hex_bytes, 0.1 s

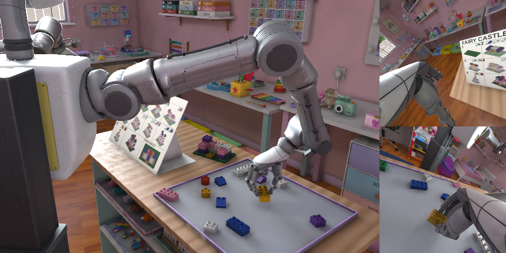R 234 574 936, 0 100 0, -100 0 0, 25, tips 15 30 134, 25 72 135, 6 71 135, -11 45 61. L -462 319 1333, 0 100 0, -10 0 -99, 104, tips 9 10 133, 25 -112 135, 6 -113 135, -11 -113 131. Base. Camera 634, 0 36 93, 100 0 0

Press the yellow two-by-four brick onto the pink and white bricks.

7C88137B87FE8027D5E6380080080080080080080080080080080E7F9800800800800800800000800800800800800800800800800800800800800800800
